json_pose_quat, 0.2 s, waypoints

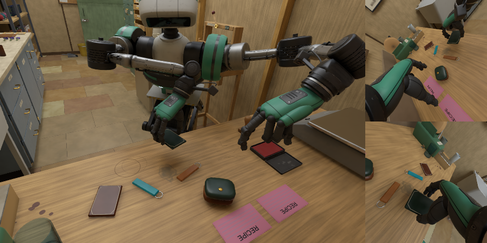R 465 133 85, 1 -1 -100, 87 -49 1, 61, tips 15 5 124, 23 81 126, 7 81 125, -10 43 56, -22 42 51. L 556 400 200, 0 0 -100, -42 91 0, 96, tips 15 9 124, 24 -102 126, 6 -103 126, -10 -40 66, -22 -39 59. Camera 957 305 462, -82 -22 -52, -28 96 5
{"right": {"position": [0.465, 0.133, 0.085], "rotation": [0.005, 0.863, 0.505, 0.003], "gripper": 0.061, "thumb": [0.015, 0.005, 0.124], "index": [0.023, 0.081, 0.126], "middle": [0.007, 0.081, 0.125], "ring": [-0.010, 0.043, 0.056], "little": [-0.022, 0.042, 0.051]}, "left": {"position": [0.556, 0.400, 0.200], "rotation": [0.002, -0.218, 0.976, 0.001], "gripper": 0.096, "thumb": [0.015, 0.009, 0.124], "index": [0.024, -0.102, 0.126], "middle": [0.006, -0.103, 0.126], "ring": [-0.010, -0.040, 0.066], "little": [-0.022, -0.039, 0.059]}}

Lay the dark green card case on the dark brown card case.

{"right": {"position": [0.508, 0.114, 0.099], "rotation": [0.005, 0.872, 0.490, 0.003], "gripper": 0.046, "thumb": [0.015, 0.014, 0.124], "index": [0.023, 0.076, 0.125], "middle": [0.007, 0.077, 0.124], "ring": [-0.011, 0.043, 0.055], "little": [-0.021, 0.041, 0.051]}, "left": {"thumb": [0.015, 0.010, 0.124], "index": [0.024, -0.103, 0.125], "little": [-0.021, -0.039, 0.059]}}
